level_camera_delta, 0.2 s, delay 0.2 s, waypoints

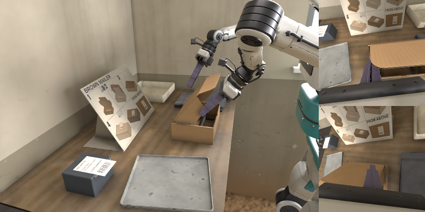R 133 356 1087, -49 83 -27, 29 45 85, 0. L 156 396 848, -62 76 21, 29 -3 96, 2. Base. Camera 537, -2 39 92, 100 5 0

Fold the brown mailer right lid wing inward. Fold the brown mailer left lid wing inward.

R484506453495499499501 L499500500500500499498 B500500500
